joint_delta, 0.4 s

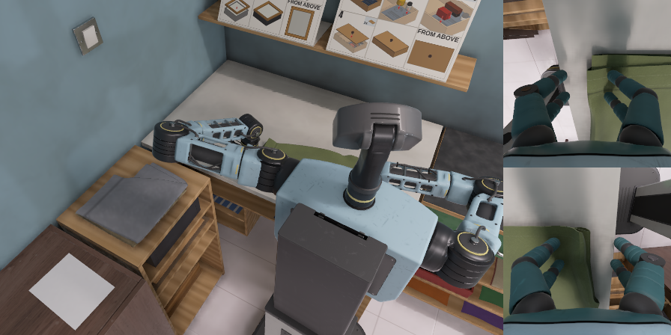R joints 77 13 -98 116 76 -85 -75, 285 30 29, -3 0 -100, -100 2 3, 74, tips 19 -45 131, 19 45 131, -19 45 131, -19 -45 131. L joints 69 113 -94 132 -99 69 19, 258 426 28, -4 0 -100, 100 -3 -4, 55, tips 19 36 131, 19 -35 131, -19 -35 131, -19 35 131. Torso joints 656. Base. Camera -476 -71 1072, 55 36 -75, 54 -84 -2

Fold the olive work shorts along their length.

R520500524517520476521506t500497500i500503500m500503500r500497500 L512529526524517516504504t500502500i500498500m500498500r500502500
